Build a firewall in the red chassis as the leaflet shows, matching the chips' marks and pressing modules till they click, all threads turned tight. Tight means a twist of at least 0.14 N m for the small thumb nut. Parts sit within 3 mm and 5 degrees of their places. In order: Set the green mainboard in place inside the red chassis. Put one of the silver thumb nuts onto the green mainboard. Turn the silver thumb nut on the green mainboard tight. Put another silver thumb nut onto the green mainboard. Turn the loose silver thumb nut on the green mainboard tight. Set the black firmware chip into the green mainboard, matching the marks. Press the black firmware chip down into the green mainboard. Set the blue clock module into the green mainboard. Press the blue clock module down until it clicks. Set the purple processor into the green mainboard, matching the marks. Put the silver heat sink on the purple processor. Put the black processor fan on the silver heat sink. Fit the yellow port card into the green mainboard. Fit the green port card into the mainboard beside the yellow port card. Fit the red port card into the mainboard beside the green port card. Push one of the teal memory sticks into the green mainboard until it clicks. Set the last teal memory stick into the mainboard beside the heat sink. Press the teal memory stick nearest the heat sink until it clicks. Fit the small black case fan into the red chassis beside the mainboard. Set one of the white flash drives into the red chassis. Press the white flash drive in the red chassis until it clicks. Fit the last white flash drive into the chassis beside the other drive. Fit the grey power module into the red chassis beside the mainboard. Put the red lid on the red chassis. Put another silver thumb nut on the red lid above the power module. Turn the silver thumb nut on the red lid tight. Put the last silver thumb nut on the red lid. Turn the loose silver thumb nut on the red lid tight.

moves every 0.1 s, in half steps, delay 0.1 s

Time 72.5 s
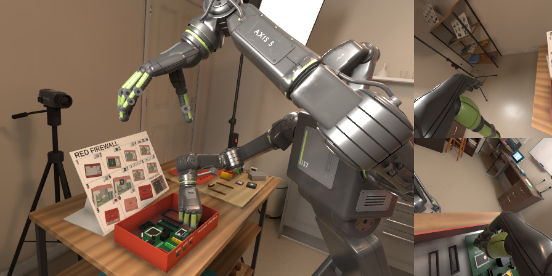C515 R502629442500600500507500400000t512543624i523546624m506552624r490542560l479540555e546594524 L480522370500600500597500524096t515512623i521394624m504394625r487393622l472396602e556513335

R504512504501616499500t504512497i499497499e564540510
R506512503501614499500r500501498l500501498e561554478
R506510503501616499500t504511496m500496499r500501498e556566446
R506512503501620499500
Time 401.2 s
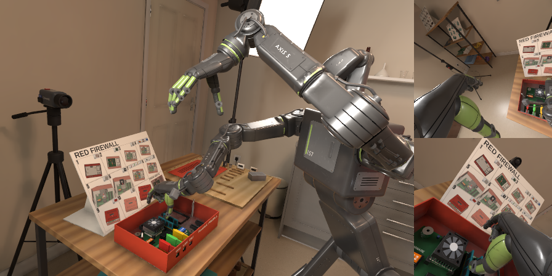C515 R469622455473595516419469550052t515501624i515592625m506543574r490540566l478539560e533560502 L497522404500600500597500523096t515512623i521394624m504394625r487393622l472396602e573513369

R503516503500500500500e502504489
R502522504
R502526504
R503530506t500499501
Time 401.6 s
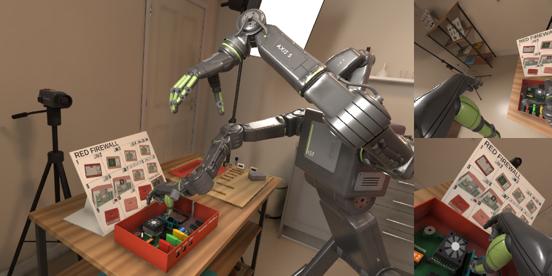C515 R469623454474595515419470550050t514503624i515592625m506543574r490540566l478539560e533560501 L498521404500600500597500523096t515512623i521394624m504394625r487393622l472396602e573513369

R502530507t500498501
Rt501497501
Rt501496500
R502520510t502495500
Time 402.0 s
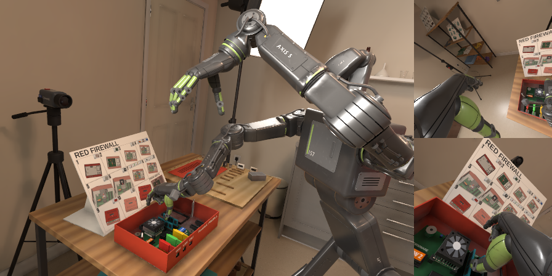C515 R469623454475596514419471550049t513504625i515592625m506543574r490540566l478539560e533560501 L498522404500600500597500523096t515512623i521394624m504394625r487393622l472396602e573513369

R502508510t502494500
R503498508t502494500
R506488505
R506476503
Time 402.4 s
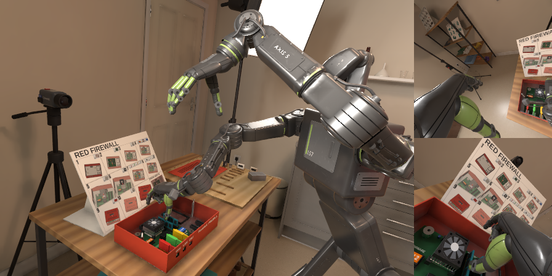C515 R469622455475596515419470550053t516500625i515592625m506543574r490540566l478539560e533560502 L497522404500600500597500523096t515512623i521394624m504394625r487393622l472396602e573513369

R504466501t500501500
R503462503t499502500
R501464501t499503500
R501478501
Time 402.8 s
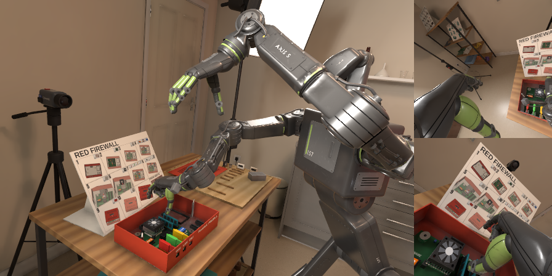C515 R469615455473595516419469550052t515501625i515592625m506543574r490540566l478539560e532556504 L498522404500600500597500523096t515512623i521394624m504394625r487393622l472396602e573513369

R501492501
hold
hold
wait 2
R506478511500502500500t500511500i500488500
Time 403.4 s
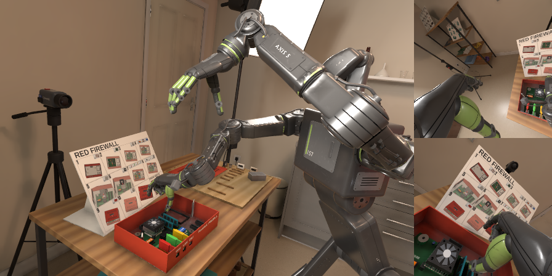C515 R469614455474595516419469550051t515502625i515592625m506543574r490540566l478539560e532556504 L498522404500600500597500523096t515512623i521394624m504394625r487393622l472396602e573513369

R511460524499504499500e491474522
R520456549500508497500t500510500i500494500
R533466574500512494500t500510499i501490499m500500499r500500499l501500499
R542476593498518493500t500502500i500498500m500500501r500501500l501500500
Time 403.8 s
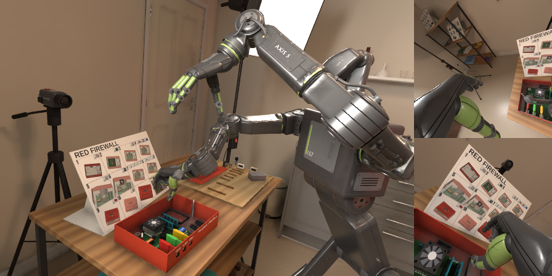C515 R474606464476596517421471555034t515514625i515581625m506544574r490540566l478539559e530551514 L498522404500600500597500523096t515512623i521394624m504394625r487393622l472396602e573513369

R547486606498520493500t501511499i502485499m500500499r500501499l500500499e501490588
R547494608500522492500t500497500i500503500m500500501r500500501l500500501e507490587
R549498610500524492500t500497500i500504500
R549498610500524492500e516484583
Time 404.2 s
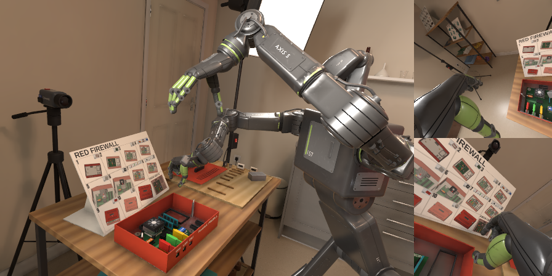C515 R484605487484597519430476567029t515516624i516577625m506543574r490540566l479539560e531549534 L497522404500600500597500523096t515512623i521394624m504394625r487393622l472396602e573513369

R549500610498526493500e517456576
R547498608498528493500e520438564 Le497502503
R549498610500530492500e525450564
R549496610498532493500e533472571
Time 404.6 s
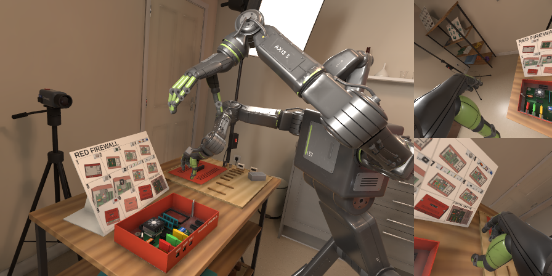C515 R494605511492598519443480580033t515514624i515580625m506543574r490540566l479539560e536538550 L497522404500600500597500523096t515512623i521394624m504394625r487393622l472396602e573513369

R549500610497532492500e540492575
R547500608497532492500e549500580
R548498607497534494500e553504576
R550496608497534494500e560506574
